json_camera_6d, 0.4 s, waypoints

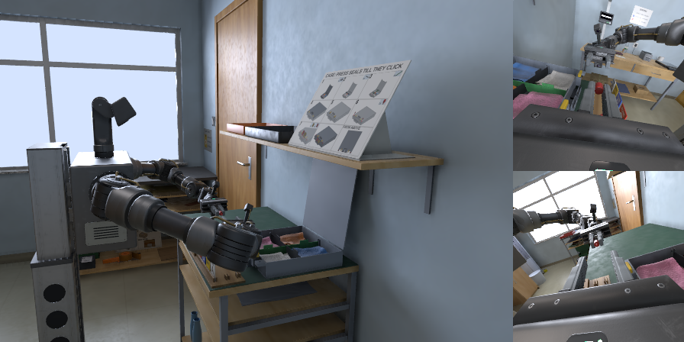R -98 185 1406, -34 -16 92, 93 5 36, 44. L -149 171 1521, 37 25 -90, -93 6 -36, 14. Base. Camera 1381, 1 -99 -17
{"right": {"position": [-0.098, 0.185, 1.406], "rotation": [0.102, -0.985, -0.137, 0.934, 0.047, 0.355], "gripper": 0.044}, "left": {"position": [-0.149, 0.171, 1.521], "rotation": [0.039, -0.967, -0.251, -0.930, 0.057, -0.364], "gripper": 0.014}, "base": [0.000, 0.000, 0.000]}

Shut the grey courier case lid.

{"right": {"position": [-0.054, 0.165, 1.372], "rotation": [0.503, -0.864, 0.007, 0.828, 0.485, 0.283], "gripper": 0.044}, "left": {"position": [-0.159, 0.157, 1.568], "rotation": [0.180, -0.797, -0.577, -0.928, 0.057, -0.368], "gripper": 0.009}, "base": [0.000, 0.000, 0.000]}
